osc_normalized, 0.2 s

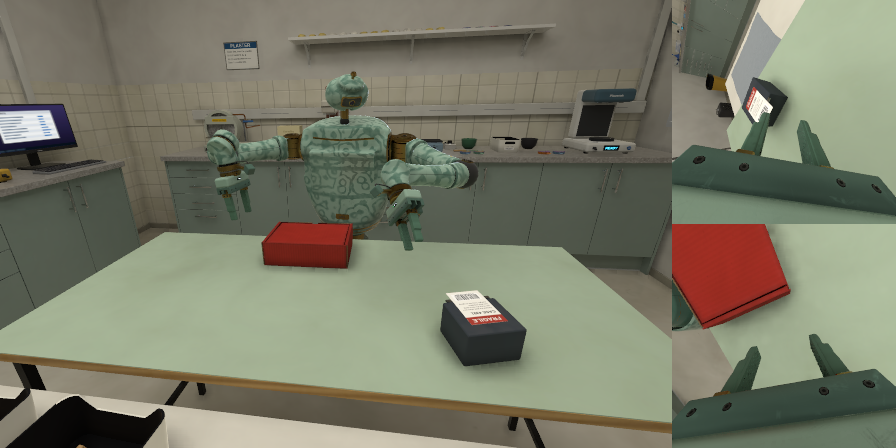R 591 -208 165, 0 15 -99, 100 0 0, 69. L 670 333 157, 68 34 -65, -47 -48 -74, 40. Base. Camera 1433 375 487, -89 -28 -35, -30 96 -2

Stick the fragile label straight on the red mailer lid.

[0.000, 0.000, 0.000, 0.000, 0.000, 0.000, -0.25, 0.017, 0.240, 0.001, 0.168, -0.069, -0.112, 0.37, 0.000, 0.000, 0.000]
